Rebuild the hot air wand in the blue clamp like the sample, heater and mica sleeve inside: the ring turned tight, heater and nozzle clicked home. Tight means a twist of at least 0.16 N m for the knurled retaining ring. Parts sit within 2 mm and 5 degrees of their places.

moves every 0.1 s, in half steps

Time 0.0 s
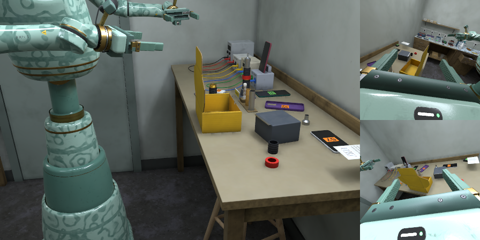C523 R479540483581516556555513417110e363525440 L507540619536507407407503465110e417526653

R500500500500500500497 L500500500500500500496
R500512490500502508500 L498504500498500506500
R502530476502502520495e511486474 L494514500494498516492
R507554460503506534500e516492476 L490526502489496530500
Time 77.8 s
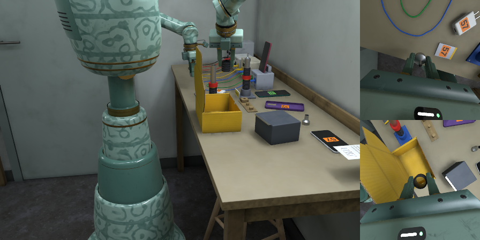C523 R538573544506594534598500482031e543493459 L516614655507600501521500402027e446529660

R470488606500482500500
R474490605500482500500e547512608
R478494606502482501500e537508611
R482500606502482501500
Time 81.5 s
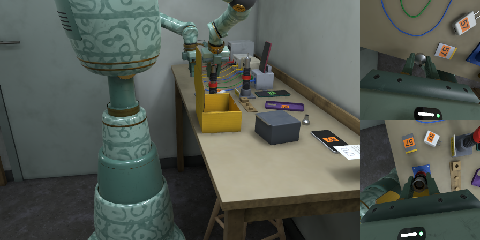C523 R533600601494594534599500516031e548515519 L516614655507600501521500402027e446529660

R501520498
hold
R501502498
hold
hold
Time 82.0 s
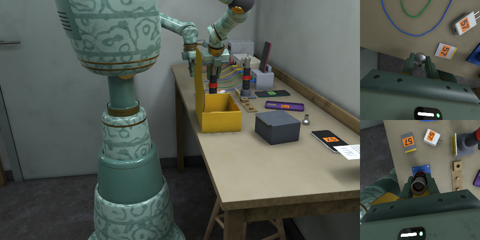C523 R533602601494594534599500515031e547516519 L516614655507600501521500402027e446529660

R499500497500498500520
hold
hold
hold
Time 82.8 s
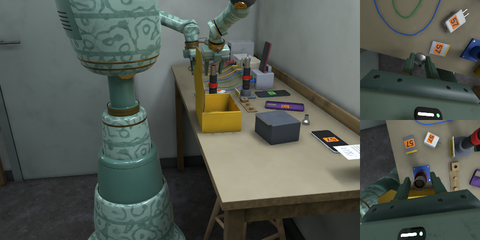C523 R533598601494594534599500516051e549513518 L518611650507600501517500401027e448528661

R501424496500504500500 L525444418500520500500
R512430477500512500500 L529436413500522500500
R526448452499524502500 L529434413499522502500e550464495
R537472432499532502500 L527434412499522502500
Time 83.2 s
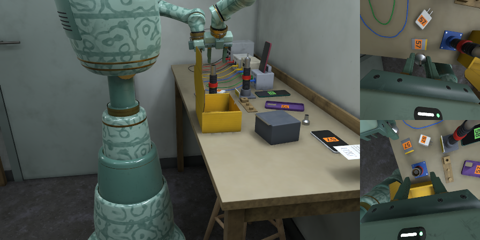C523 R537582594499594535600500503051e553505511 L524596629507600500499500400027e456522660

R545494422500534500500 L527436412499522502500
R546508418500534500500 L527438410498522499500
R546514418500536500500 L528442408498520499500
R544516418500536500500e490498429 L529454406500520500500
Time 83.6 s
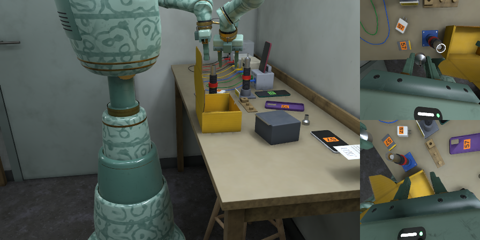C523 R548584576508594534597500476051e553504493 L530583609507600499482500402027e468516654

R544518418500536500500e488496433 L527472410500520500500
R544518416500536500500 L517500440500516500500
R543516419498534499500 L506524475500508500500
R536510436498528499500 L501520496
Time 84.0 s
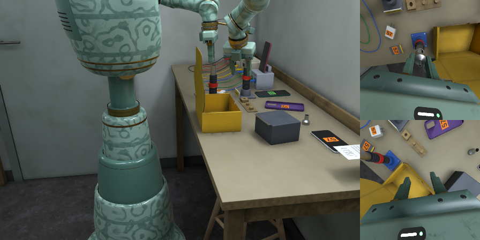C523 R558588558516594530587500451051e550504478 L534584598506600499473500404027e475516645

R526506454500522500500 L499510502
R515502473500512500500
hold
L500500500
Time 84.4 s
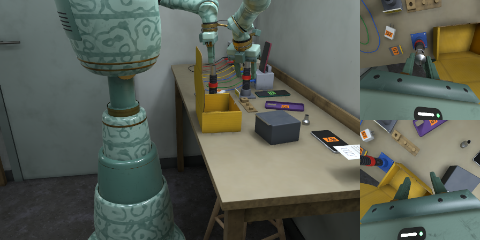C523 R560589554519594529583501445051e548503473 L534584598507600498473500404027e475517645

hold
L498500499
hold
hold
hold
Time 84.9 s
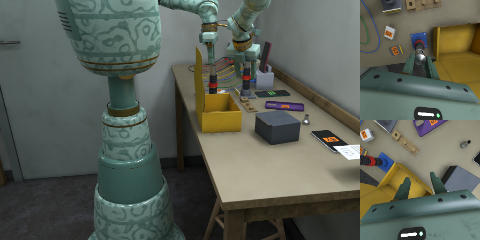C523 R560589554519594529583500445051e548503473 L534585598507600498473500404027e475517644

L506502500
L511506499501502503500
L509508499
L504508499500500500500
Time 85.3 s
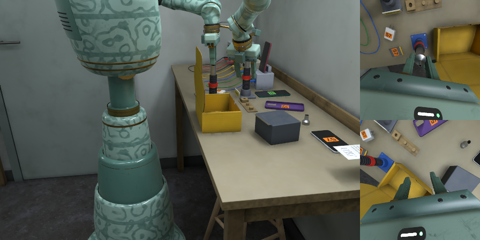C523 R560589554519594529583500445051e548503473 L535586598505600499472500404027e476517642

L500508500
L497506501
L498508499
L498510499
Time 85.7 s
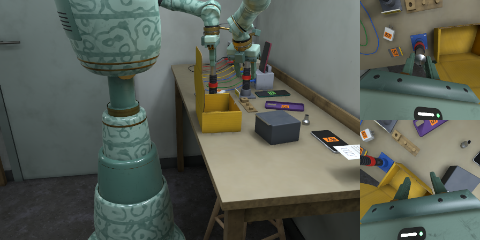C523 R560589554519594529583500445051e548503473 L536588598506600498473500404027e476518642

hold
L498504499
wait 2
L498510499
L498518499
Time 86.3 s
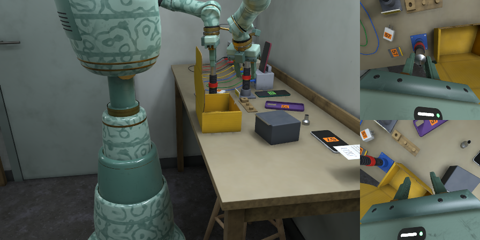C523 R560589554519594529583500445051e548503473 L536588598506600499473500404027e476518642

L500520500
L498524499
L498530499
L501528498
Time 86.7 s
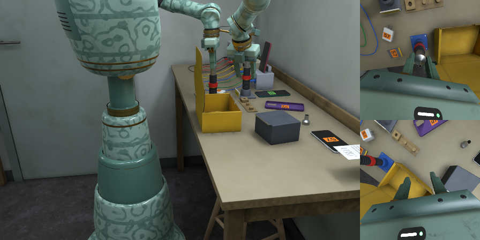C523 R560589554519594529583500445051e548503473 L536591598506600499473500404028e476519641

L498526499
hold
hold
hold
L498512499
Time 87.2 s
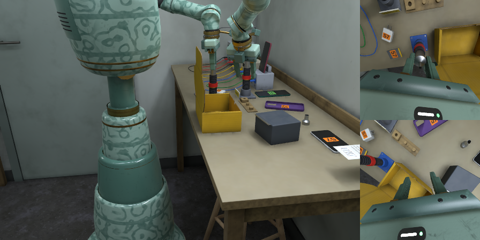C523 R560589554519594529583500445051e548503473 L536592598506600499472500404027e475520640

L496506499
L496500499
L498496499
L498494499
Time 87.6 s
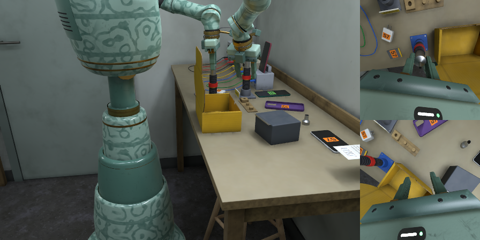C523 R561589554519594529583500445051e548503473 L536592598506600498473500404027e475520641

hold
hold
L498494499
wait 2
L498494499500500500520
hold
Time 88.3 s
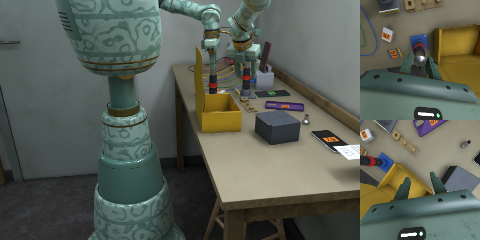C523 R561589554519594529583500445051e548503473 L536591598506600498473500404036e475519641

hold
hold
L500488500
L500468500
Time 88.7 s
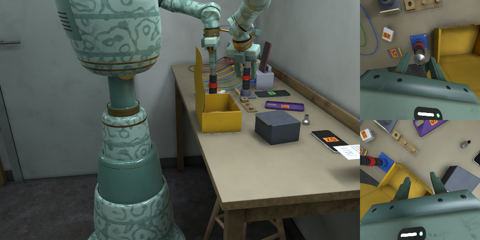C523 R560589554519594529583500445051e548503473 L536589598506600498473500404047e476519641

L500442500
L497418501
L498400499
L500392500
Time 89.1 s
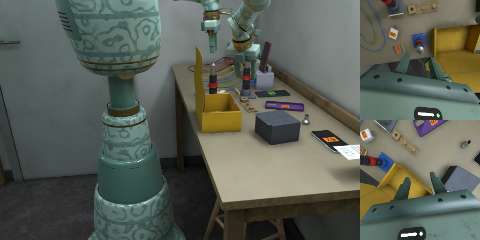C523 R560589554519594529583500445051e548503473 L535573598506600499473500404047e478509646

L500398500
L500418500
L500446500
L498476499
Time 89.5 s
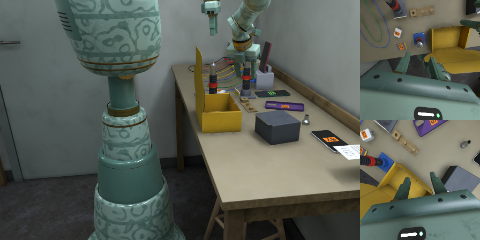C523 R560589554519594529583500445051e548503473 L535555598506600499473500404047e480498649

hold
L500500500
hold
hold
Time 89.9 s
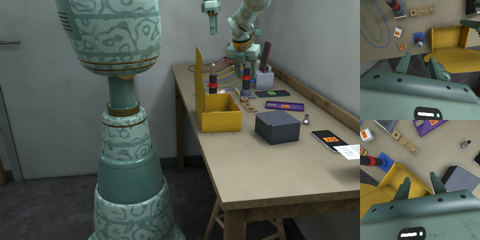C523 R560589554519594529583500445051e548503473 L535555598506600499473500404047e480498649

hold
hold
hold
hold
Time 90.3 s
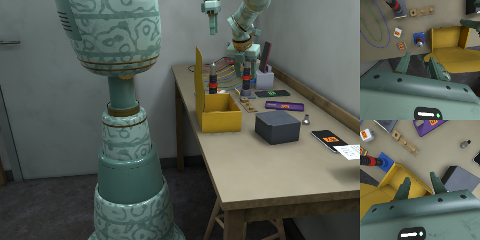C523 R560589554519594529583500445051e548503473 L535555598506600499473500404047e480498649

hold
hold
hold
hold
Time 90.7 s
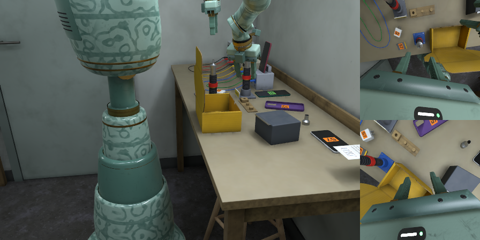C523 R560589554519594529583500445051e548503473 L535555598506600499473500404047e480498649

done
